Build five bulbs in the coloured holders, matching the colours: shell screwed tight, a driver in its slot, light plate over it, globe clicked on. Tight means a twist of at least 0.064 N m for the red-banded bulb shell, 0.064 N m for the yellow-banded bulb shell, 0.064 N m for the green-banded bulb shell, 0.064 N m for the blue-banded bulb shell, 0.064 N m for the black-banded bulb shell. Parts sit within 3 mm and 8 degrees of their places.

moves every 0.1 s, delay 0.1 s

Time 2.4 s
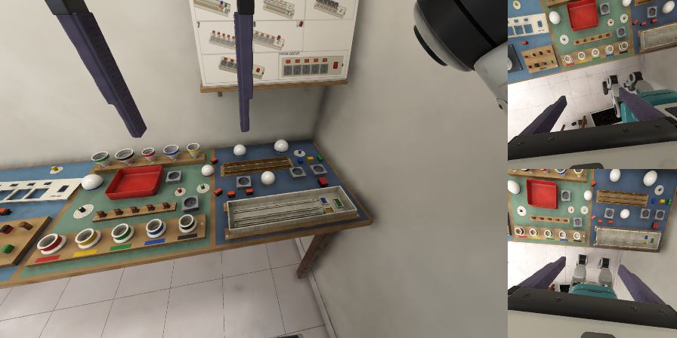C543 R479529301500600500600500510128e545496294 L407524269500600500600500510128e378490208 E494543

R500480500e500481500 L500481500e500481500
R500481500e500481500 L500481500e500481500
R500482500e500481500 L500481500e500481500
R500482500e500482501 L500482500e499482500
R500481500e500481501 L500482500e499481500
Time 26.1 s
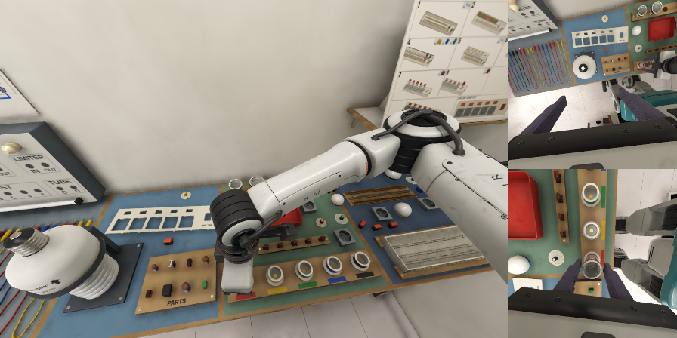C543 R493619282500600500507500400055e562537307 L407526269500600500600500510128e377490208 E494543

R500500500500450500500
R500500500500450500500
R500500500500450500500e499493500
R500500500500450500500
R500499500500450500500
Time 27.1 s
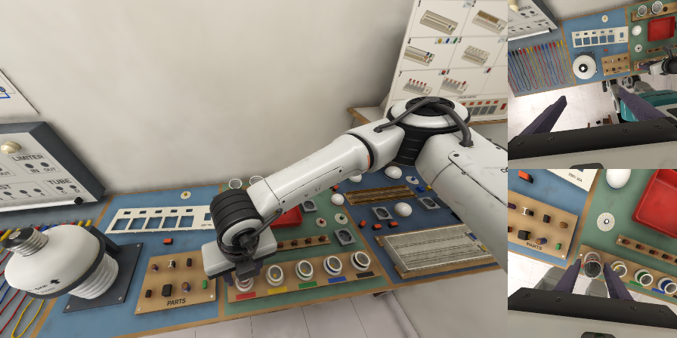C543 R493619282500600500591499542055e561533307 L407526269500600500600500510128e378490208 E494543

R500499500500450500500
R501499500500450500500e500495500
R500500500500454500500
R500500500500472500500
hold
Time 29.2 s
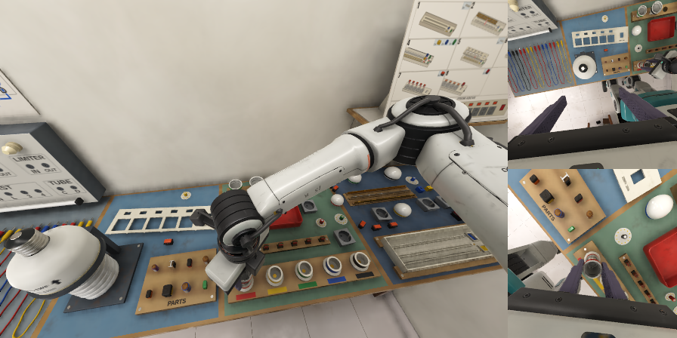C543 R493619283500600500573500568041e561532307 L407526269500600500600500510128e377490208 E494543

R500501500500551500500
R500501500500551500500
R500501500500550500500
R500501500500550500500
R500501500500550500500e500500500
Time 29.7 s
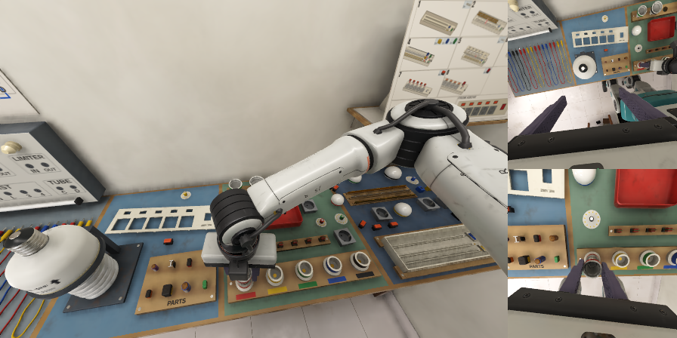C543 R493619282500600500599500488041e562534307 L407526269500600500600500510128e377490208 E494543

R500501500500550500500
R500501500500550500500
R500501500500551500500
R500501500500551500500
R500501500500550500500
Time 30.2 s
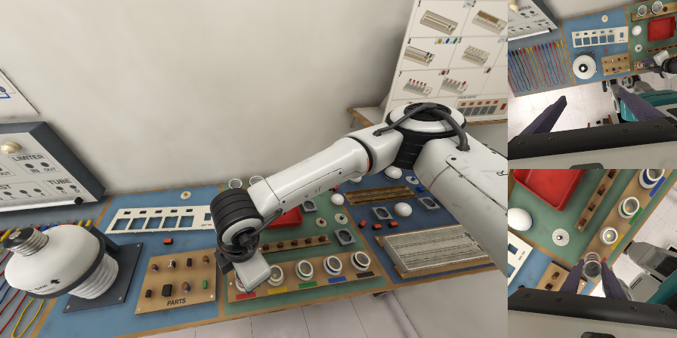C543 R493619283500600500537500407041e562536307 L407526269500600500600500510128e377490208 E494543

R500501500500550500500
R500501500500550500500
R500501500501550500500
R500501500501550500500
R500500500500550500500e501503500
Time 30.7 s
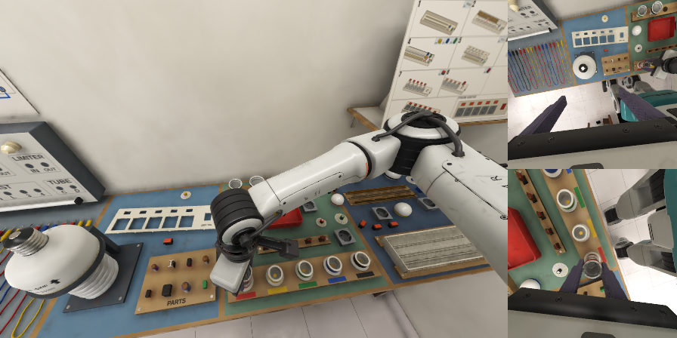C543 R493619283500600500445500417041e563539307 L407526269500600500600500510128e378490208 E494543

R500500500500551500500
R500500500500551500500
R500500500500550500500
R500500500500550500500
R500500500500550500500
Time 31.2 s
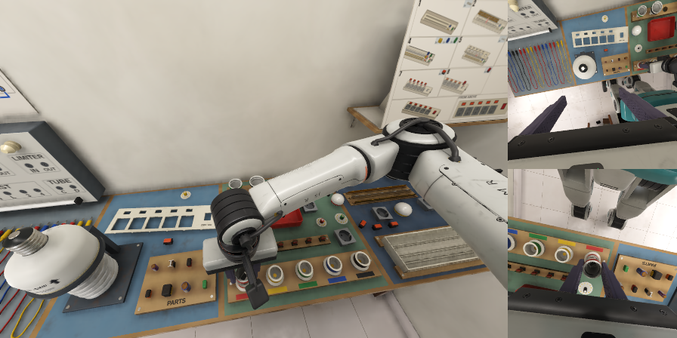C543 R493619283500600500401500489041e563541307 L407526269500600500600500510128e378490208 E494543

R500500500500550500500e499504499
R500500500500550500500
R500500500500547500513
R500500500500530500500
hold
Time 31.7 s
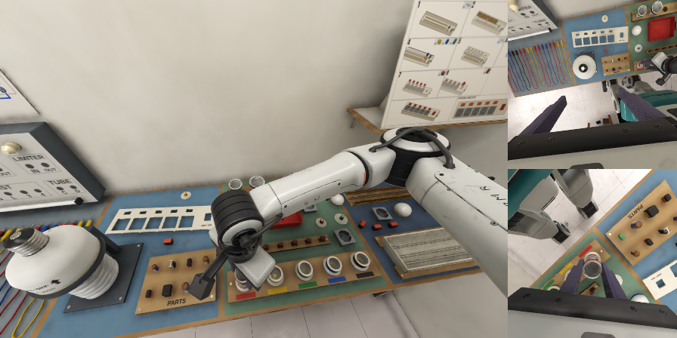C543 R493620283500600500437500577042e564545306 L407526269500600500600500510128e377490208 E494543

hold
hold
hold
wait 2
R500492499
R500482500
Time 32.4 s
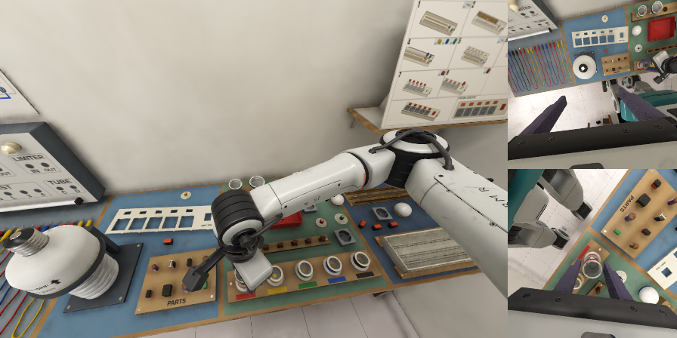C543 R493619282500600500440500580054e564545306 L407526269500600500600500510128e377490208 E494543

R500476504500499500500
R501475508500495500500
R502480516500482500500
R503487524500468500500
R503492528500459500500
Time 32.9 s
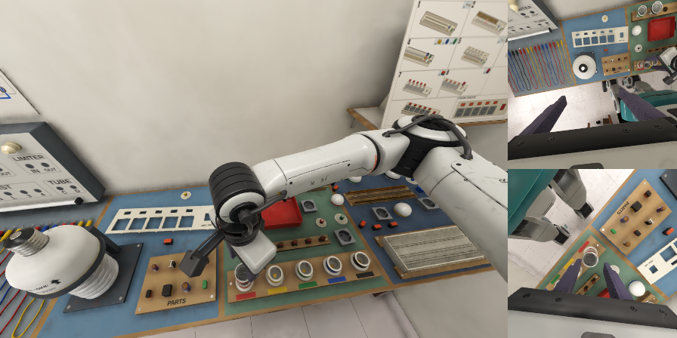C543 R494608288500600500425500566054e567538307 L407526269500600500600500510128e377490208 E494543

R503494529500454500518
R504495529500451500500
R504496528501450500500
R503498528501451500500
R503499529500451500500
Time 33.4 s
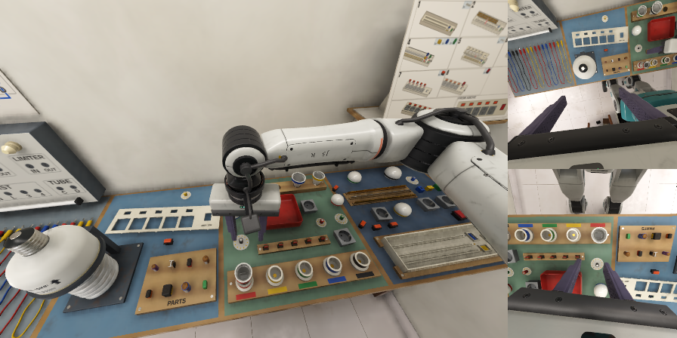C543 R496605304500600500402500482065e571536306 L407526269500600500600500510128e377490208 E494543

R503499528500450500500
R504499527501450500500
R504500528501451500500
R503501528500451500500
R503501528500451500500
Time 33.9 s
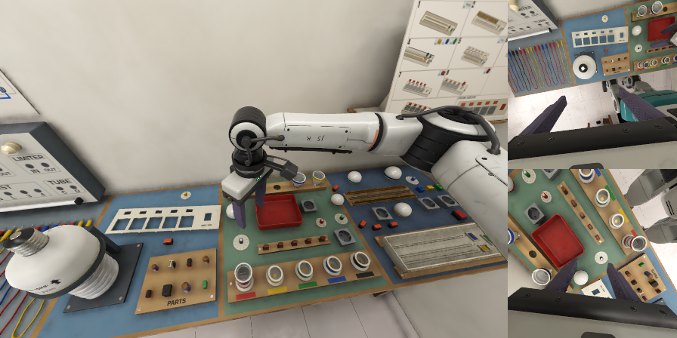C543 R498604318500600500449500414072e572536306 L407526269500600500600500510128e377490208 E494543

R503501528500450500500
R503502529501450501500
R503503529501451501500
R504503530500451500500
R504504531500451500500
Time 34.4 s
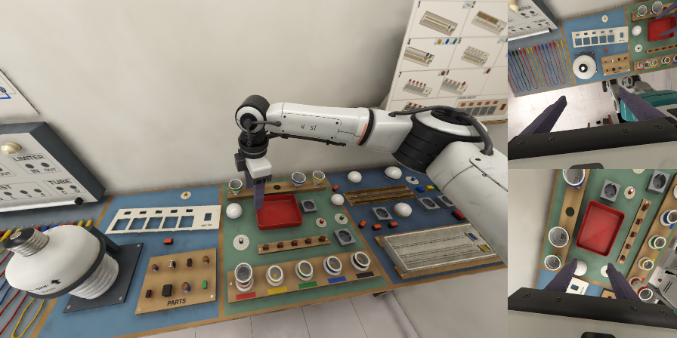C543 R499605334500600500540500408072e569537306 L407526269500600500600500510128e377490208 E494543

R504505532501450500500
R504507534501451500500
R504511536501456500500
R504514536501464500500
R503515527501479500500
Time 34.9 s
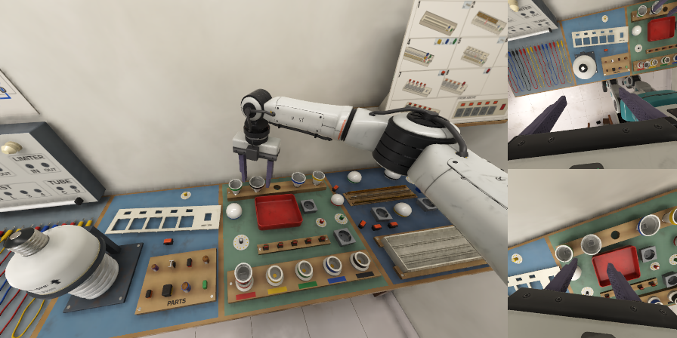C543 R502609352500600499597500475072e561539307 L407526269500600500600500510128e377490208 E494543

R502514515501492500500
R500509507
hold
R500500500
hold
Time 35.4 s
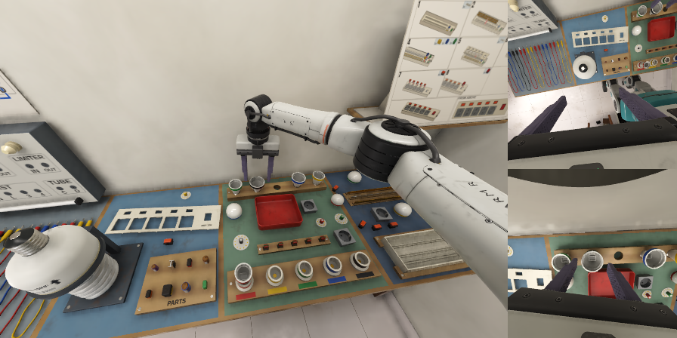C543 R503615360500600500600500495072e555541307 L407526269500600500600500510128e377490208 E494543

hold
hold
R499505501
R499512502
R500519502
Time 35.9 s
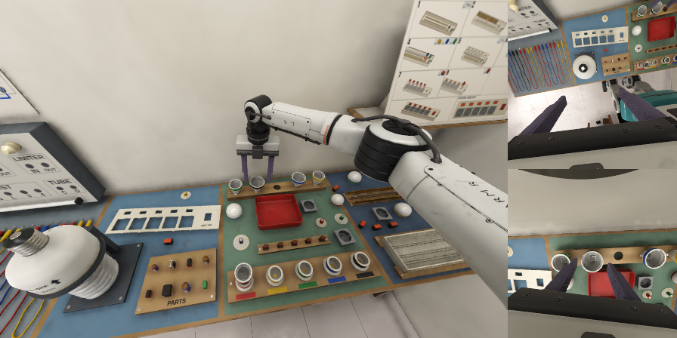C543 R503615360500600500600500495072e555542307 L407526269500600500600500510128e377490208 E494543

R500522501
R500518500
R500511500
R500505500
R500502500
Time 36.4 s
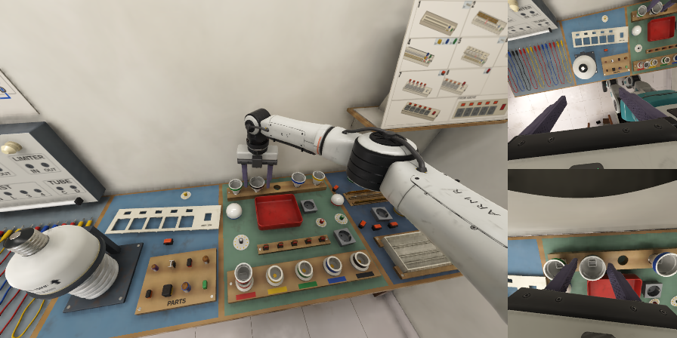C543 R503625361500600500600500495072e553547306 L407526269500600500600500510128e377490208 E494543

hold
R500500500500500500477
hold
hold
hold
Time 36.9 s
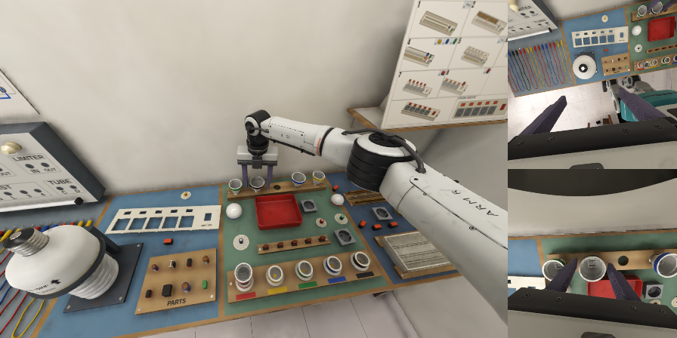C543 R503625361500600500600500495056e553547306 L407526269500600500600500510128e377490208 E494543

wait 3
R500500500500500500490
hold
hold
R500491500
R500481500
R502472499
R505468495
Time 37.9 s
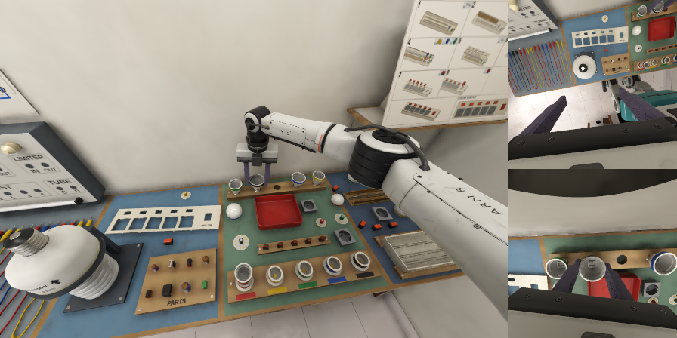C543 R503621361500600500600500495056e554545306 L407526269500600500600500510128e377490208 E494543

R517467484
R530470472
R539476464
R544483459
R546490456
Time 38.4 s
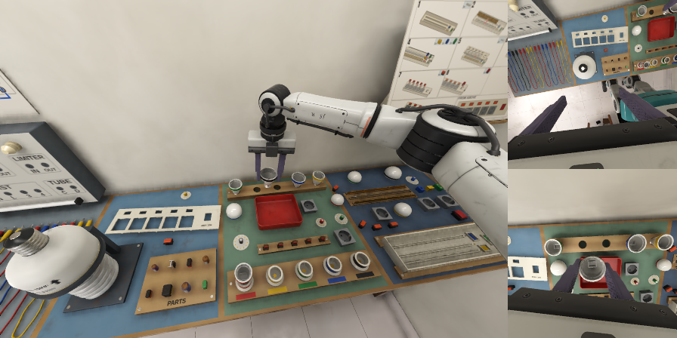C543 R514605350500600502600500495056e576536305 L407526269500600500600500510128e377490208 E494543

R547494455
R548497456
R547499456e550496467
R547501455
R547503455
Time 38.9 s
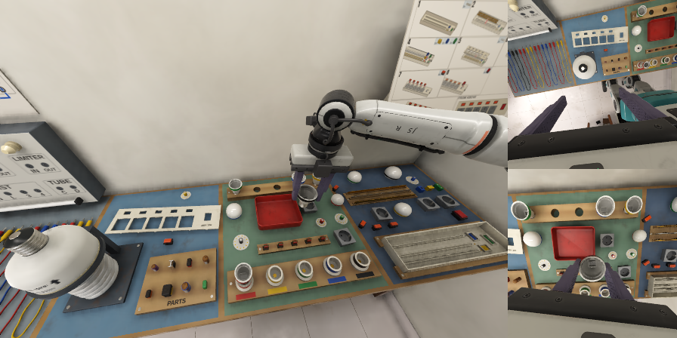C543 R540601326500600501600500495056e607534291 L407526269500600500600500510128e377490208 E494543

R547506456
R547509457
R545513458
R541517461
R529518473
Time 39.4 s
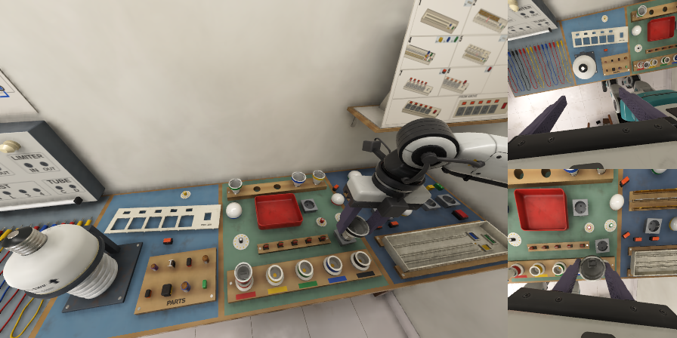C543 R566604302500600501600500495056e630536262 L407525269500600500600500510128e378490208 E494543

R516516485
R507511494
hold
R500500500
hold
